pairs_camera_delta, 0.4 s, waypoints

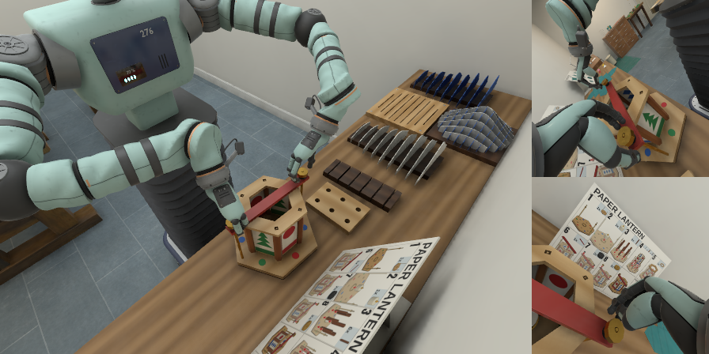R -58 107 571, 9 66 75, 44 64 -62, 0, tips 15 48 96, 21 38 103, 5 39 101. L 94 -15 668, 7 67 74, 71 -56 44, 44, tips 13 -11 104, 20 -68 105, 5 -68 106. Base. Camera 689, -7 -67 -74

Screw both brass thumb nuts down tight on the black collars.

R: position x=-2 y=-13 z=-13 thumb thumb_x=+1 thumb_y=+9 thumb_z=-4 index index_x=-5 index_y=-8 index_z=-4 middle middle_x=-1 middle_y=-7 middle_z=-4 | L: position x=+0 y=-1 z=+0 grip=-1 thumb thumb_x=+0 thumb_y=+1 thumb_z=+0 index index_x=+0 index_y=+1 index_z=+0 middle middle_x=+0 middle_y=+0 middle_z=+0 | base forward=+0 left=+0 turn_left=+0.0
